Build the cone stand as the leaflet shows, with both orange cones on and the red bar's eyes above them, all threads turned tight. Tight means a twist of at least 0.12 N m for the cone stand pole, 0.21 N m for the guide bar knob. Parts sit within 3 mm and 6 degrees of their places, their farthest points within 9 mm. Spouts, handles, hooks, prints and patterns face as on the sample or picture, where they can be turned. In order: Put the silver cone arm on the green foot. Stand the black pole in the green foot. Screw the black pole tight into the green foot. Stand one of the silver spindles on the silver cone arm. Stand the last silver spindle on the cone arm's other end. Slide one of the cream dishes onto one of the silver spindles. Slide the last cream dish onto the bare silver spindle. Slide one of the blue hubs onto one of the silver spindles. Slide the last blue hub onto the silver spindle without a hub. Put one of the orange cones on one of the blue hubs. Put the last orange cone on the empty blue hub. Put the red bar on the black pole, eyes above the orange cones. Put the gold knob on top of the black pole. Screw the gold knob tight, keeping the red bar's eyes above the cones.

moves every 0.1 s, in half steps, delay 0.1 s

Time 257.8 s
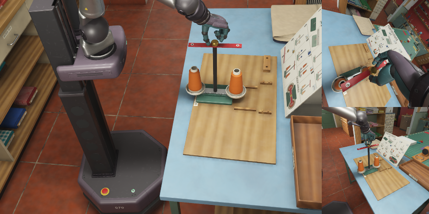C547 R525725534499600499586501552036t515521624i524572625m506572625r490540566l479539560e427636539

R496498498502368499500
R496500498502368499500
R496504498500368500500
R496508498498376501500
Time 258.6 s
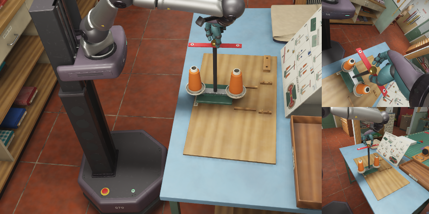C547 R525726534501600501464500593036t515521624i524572625m506572625r490540566l479539560e452657518

hold
hold
hold
Rt500506500i500495500m500495500
R498500501498500501500
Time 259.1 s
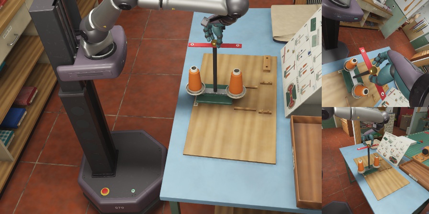C547 R525726534501600500456500590036t515521625i524572625m506572625r490540566l479539560e455659518

Rm500495500
R499500503498502501500t500505500i500495500m500495500
R499500503498520501500t500500499i500495500m500495500
R498500501500542500500t500499500i500495500m500495500
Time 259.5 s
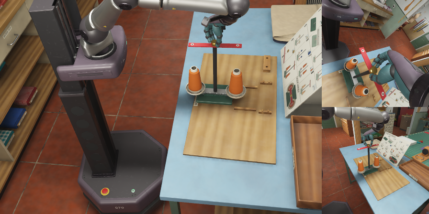C547 R525726534500600500456500590025t515526625i524566625m506566625r490540566l479539560e455659518

R498498501500576500500t500504499i499499499m500499499
R497498499500604500500t501511498i499498499m500498498r500500498l500500498
R497498499500622500500t502516496i499496498m500496497r500500497
R497498499500628500500t502516496i499494499m499494498l501500497
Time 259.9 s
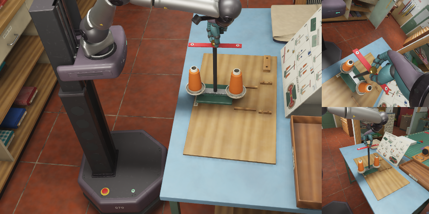C547 R526726534499600499499501600022t514527624i524564625m506565625r490540565l479540559e444650520

R498498501501632497500i499493498m499493498r500500497
R498498501499632498500t503514496r500500497l501500498
R498498501499632498500m500494498r500500497l500500498
R498498501499630498500t503515496r500500497l500500498
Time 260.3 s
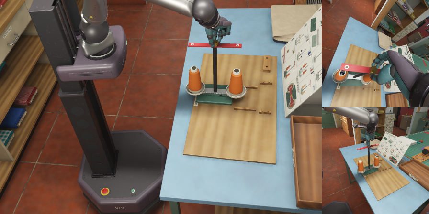C547 R526726534499600500568501573021t514528624i524564625m506564625r490540562l479540556e430639533

R497496499499618498500
R496498500498604497500r500501497l500501498
R497498502499594498500
R497498502499584498500
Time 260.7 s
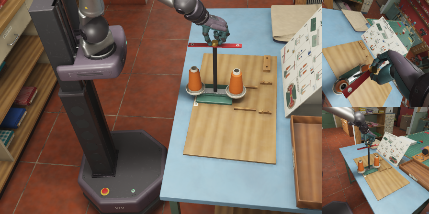C547 R525727534498600500598502522021t514528624i524564625m506564625r490540559l479540554e425634546

R498498501499578498500r499501498l500501498
R498498501499572498500
R498498501497572499500
R498498501497574499500t503514496r500502499
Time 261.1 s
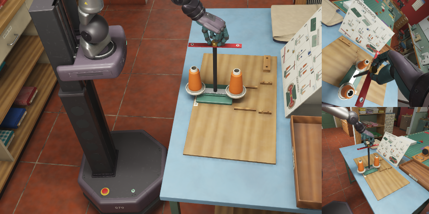C547 R525727534499600501595501470021t514529624i524564625m506564625r490541557l478541552e423632557

R498498501497578499500
R498496501497582499500
R500496500497598499500
R500496500497614499500
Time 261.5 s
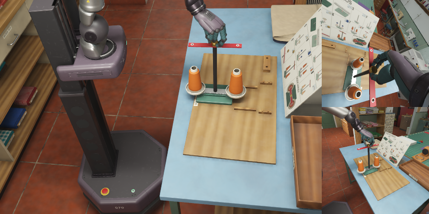C547 R525727534499600501577501436021t514529624i524564625m506564625r490543556l478541551e425633561

R499496498496626500500
R499496498496630500500
R499496498497632502500
R497496499498632501500e611550516
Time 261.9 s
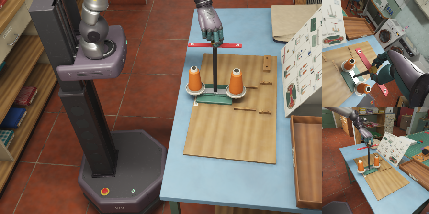C547 R525726534500600501519501402021t515529624i524564625m506564625r490543556l478541551e437636565

R497496499498632501500
R497496499498628501500
R497496499499610503500
R497496499499584503500
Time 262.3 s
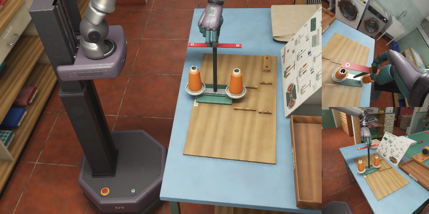C547 R525726534501600500447500415021t514528624i524564625m506564625r490543556l478541551e455644568

R497496499501552502500
hold
hold
Rt504510498i499495499m500496499
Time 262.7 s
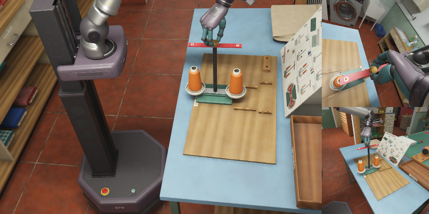C547 R526726534500600500419500441021t514528624i524564625m506564625r490543556l478541551e463650567

hold
hold
Rt502510498m500496498
hold
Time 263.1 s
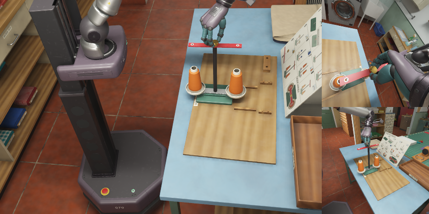C547 R525726534500600500419500442021t516528624i524564625m506564625r490543556l478541551e463650567

R496496498
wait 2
R496494498500482500500t501505499i499497499m500498499
R498492497500460500500t500501500i500501500m500501500
R498488497499430498500t500498500i500502500m500503500
R496488498500406500500t500496500i500504500m500504500
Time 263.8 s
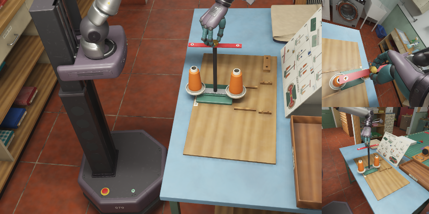C547 R525726534499600500424500435023t516527625i524565625m506564625r490543556l478541551e461649567

R496492498500388500500t500494499i500507500m500507500r500499502l500499502
R496496498500382500500m500505500r500497503l500499504
R497498499500380500500t499498500i500503500r500498506l500499503
R497498499500378500500r500499503l501499505
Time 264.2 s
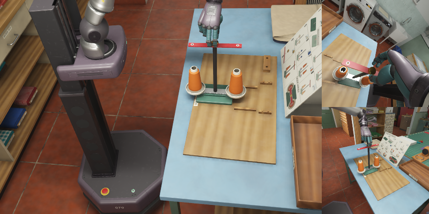C547 R525725534500600500481500402036t516521624i524572625m506571625r490541558l478540554e444638567

R497500499500378500500r500500502
R497500499499380498500r500500502l501499504
R497498499501388497500l500500502
R497498499501398497500r500500502
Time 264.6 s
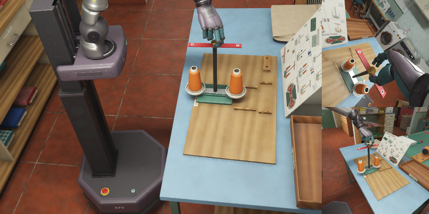C547 R525725534499600500549500413035t515522625i524572625m506572625r490540562l479539558e429633563

R497498499501408497500r500500502l500500501
R497498499499416498500r500500502
R498496497499424498500r500500502
R498498497499428498500r500500502
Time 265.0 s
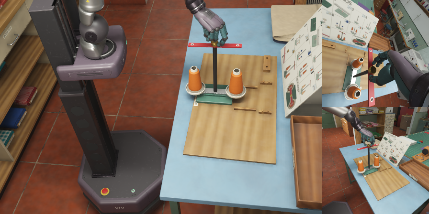C547 R525725534499600500584501446035t515522625i524572625m506572625r490540564l478539560e423632560

R500500496500428500500
R500502496500428500500
R501502497501428497500
R499502498501430497500
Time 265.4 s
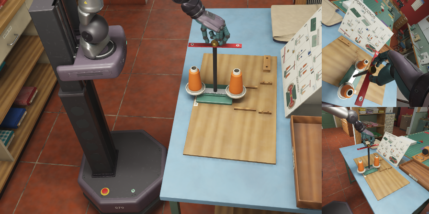C547 R525725534499600500599501484035t515522625i524572625m506572625r490540566l478539560e422632556

R500502500501434497500e512510448
R498500501501450497500
hold
R497498499502488499500
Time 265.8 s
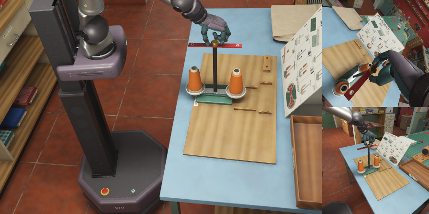C547 R525726534500600499598500521035t515522625i524572625m506572625r490540566l478539560e424634548

hold
R497500499
hold
hold
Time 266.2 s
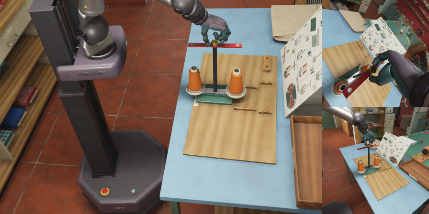C547 R525726534500600500596500526035t515522625i524572625m506572625r490540566l478539560e425634547

R497504502501500497500
R495506503501500494500
R495506503
hold
hold
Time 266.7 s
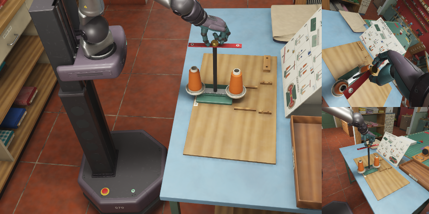C547 R525727534502600501596498527035t515522625i524572625m506572625r490540566l478539560e424634546

hold
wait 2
R499500503
hold
hold
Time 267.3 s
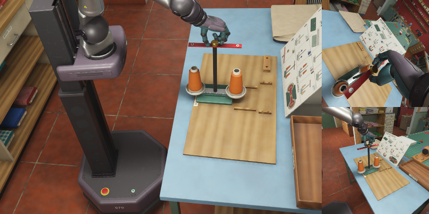C547 R525727534503600501596497526035t515522625i524572625m506572625r490540566l478539560e424634546

hold
Rt500502500i500498500m500499500
R497498499501500497500t500506500i500495500m500495500
Ri500495500
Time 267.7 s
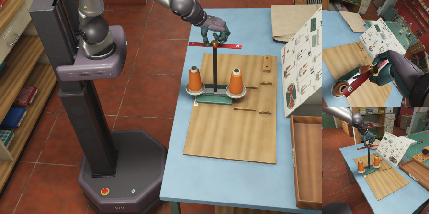C547 R525727535503600501596497526035t515522625i524571625m506572625r490540566l478539560e424634546

R496496498t500506500i500494500m500495500
Rt500506500i500494500m500495500
R499498498t500500499i500494500m500495500
R500498500500502500500t500502499i500499500m500499500
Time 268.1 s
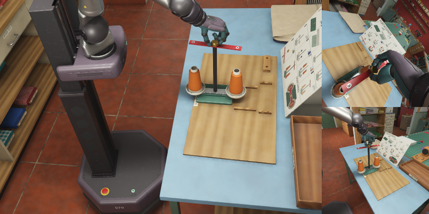C547 R525727534504600501596496526024t515527625i524565626m506566625r490540566l478539560e424634546

R497498499500510500500t501513496i499495498m500496498r500500499l501500499
R497498499500520500500t502525493i498491497m500492496r500500497l501500497
R497498499500538500500t503531489i498487495m500487494
R498500501500552500500r500500497
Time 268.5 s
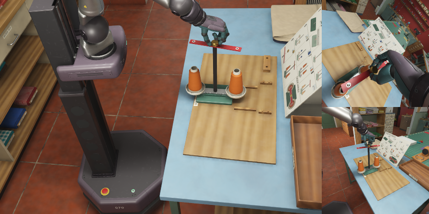C547 R525727534503600501598496520021t515529624i524563625m506565625r490540564l479539558e423633549

R500500500499560498500i497486495m499486494r500500497l501500497
R500498500499562498500
R500498500500562500500t503525491i497488496m499488495r500500497
R499498498502562499500t503523493i498489497m500489496r500500497l500500498
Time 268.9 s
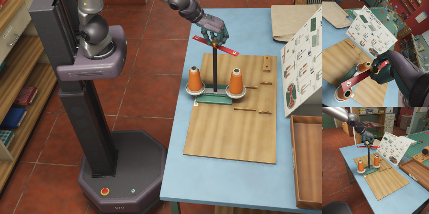C547 R525727535503600499599497491020t515529624i524563625m506565625r490540561l479539555e422633554

R499498498502564499500t503520493i499490497m500490496l500500498
R499498498499566498500r500501497l500500498
R499500498499566498500l500501498
R499498498499566498500t503523492i498489496m500488495
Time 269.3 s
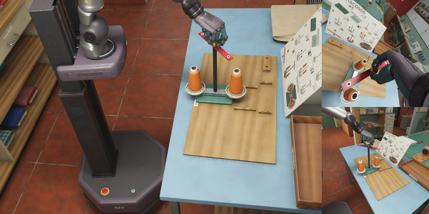C547 R525727535503600499590497456020t515529624i524563625m506565625r491540558l479539553e423632560

R499498498499566498500t504526491i497487496m500487495r499501499
R499498498499566498500t504527490m499486494l500501499
R499498498500566500500t505528489i497486495r499501499
R498498497500564500500r500502499
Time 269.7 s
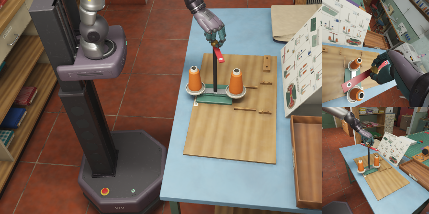C547 R526727535503600498567496426020t514529624i524563625m506565625r490541557l479541551e427633564

R498498497500556500500m500486494l500501500
R498498497500544500500
R496498498500528500500
R496498498
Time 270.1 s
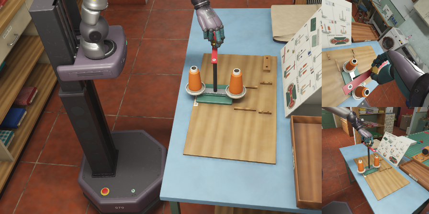C547 R526727535502600497540496408020t512529624i524562625m506565625r490543556l478542551e433635567

hold
Rt508529489
hold
hold
R496498498500508500500
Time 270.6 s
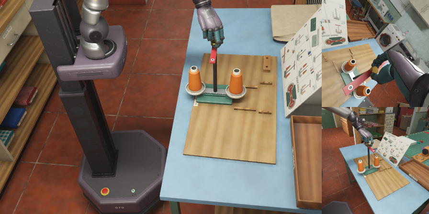C547 R526727534501600497534496406020t512529624i524562625m506565625r490543556l478542551e434635567

R496498498500516500500
R496500498500520500500t509529489
R496500498502520499500
R496498498502516499500
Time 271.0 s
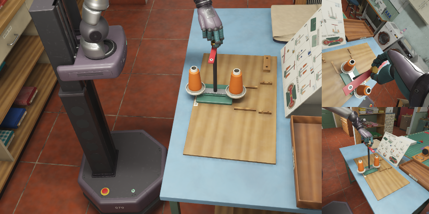C547 R526727534501600496528496404020t512529624i524562625m506565625r490543556l478542551e436636568

hold
R496498498500504500500
hold
Rt510529489
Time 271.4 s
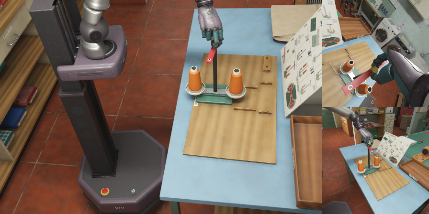C547 R526727534501600497522497402020t513529624i524562625m506565625r490543556l478542551e437636568

hold
hold
hold
Rt509526491i498488496m499487495
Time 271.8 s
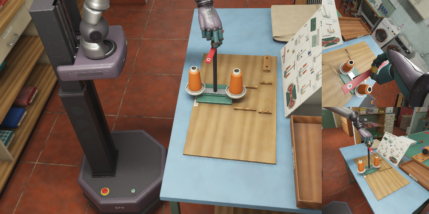C547 R526727534501600497522496402020t514529624i524563625m506565625r490543556l478542551e437636568

Rt509520494i498491497m500490496
Rt509515496i499493498m500493497
Rt507512497i499494498m500494498
Rt505510497i499495498m500495498
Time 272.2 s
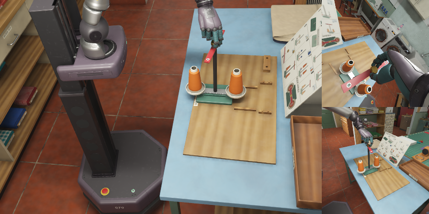C547 R526727534501600497522497402021t516528625i524563625m506565625r490543556l478542551e437636568

Rt503509498i499496499m500496499
Rt503507499m500497499r500500501l501499501
Rt502507499i499497499r500499502l501499502
Rt502506499m500497499r500499503
Ri499497499m500498499l500499502
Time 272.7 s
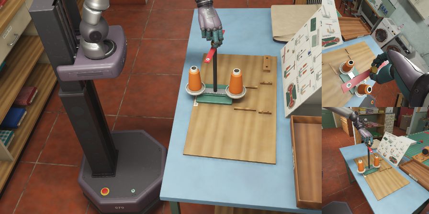C547 R526727534501600497522497402022t515528625i524564625m506565625r490542557l479541552e437636568

Rr500499502l500499502
Rt502505499r500499502
R496500498i499497500l501500502
Rt502507498i499496499m500496499r500500502
R496498498t502516496i498492498m500492498r500500501
Rt503526491i498487496m500488495r500500499l500500499
R496498498t504530489i497485495m500486494r500500497l500500498
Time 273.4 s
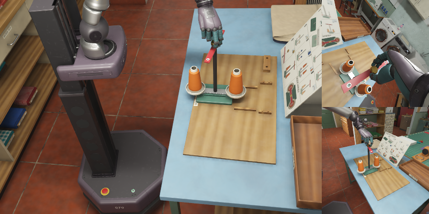C547 R526727534501600497522497402021t515529625i524563626m506565625r490541561l479540555e437636568

Rm499486494
Rr500501497l500501498
Rl500501498
Rr499501498
R495498496500502500500
R495498496500508500500
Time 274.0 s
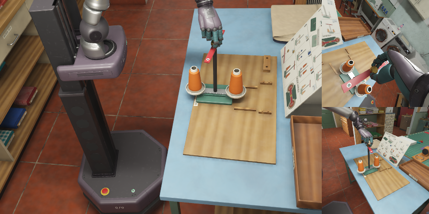C547 R526727534501600497522497402020t515529625i523563625m505564625r490542557l478541552e437636568

R495498496500518500500
R495498496500532500500
R497498495500544500500
R495498496498550501500
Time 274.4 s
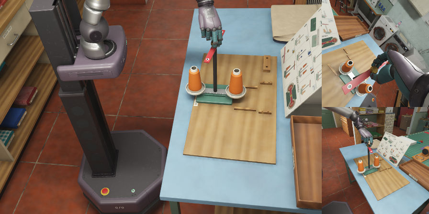C547 R526727534501600497514497401020t513529624i523563625m505564625r490542557l478541552e439637569

R495498496498552501500t508530489r500501499l500501499
R495498496500546500500
R495500496500538500500
Rt511530489
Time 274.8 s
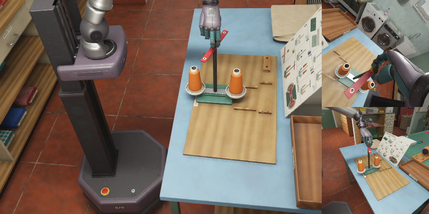C547 R526727534500600496487496401020t510529624i524562625m505565625r490543556l478542551e446640571

hold
Rt513530489
hold
R493498497
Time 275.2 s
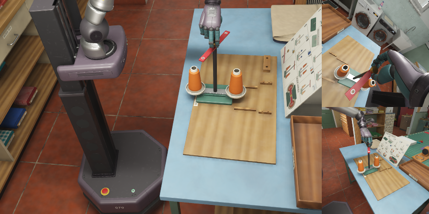C547 R526727534499600497478497402019t510529624i524562625m505565625r490543556l478542551e448641572

Rt514530488i498486495
hold
hold
Rt513524492i497489496m500490496
Rt512518495i497491497m500492497
